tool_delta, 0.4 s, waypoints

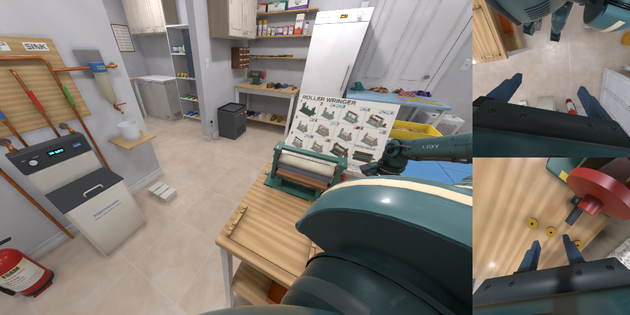R 519 465 422, 0 100 1, -27 -1 96, 45. L -241 94 15, 0 100 0, -78 0 -62, 110. Base. Head -39 34. Camera 541, 0 57 82, 100 0 0

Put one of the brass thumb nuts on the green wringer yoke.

R500499562501500500500 L500500500 B500500500
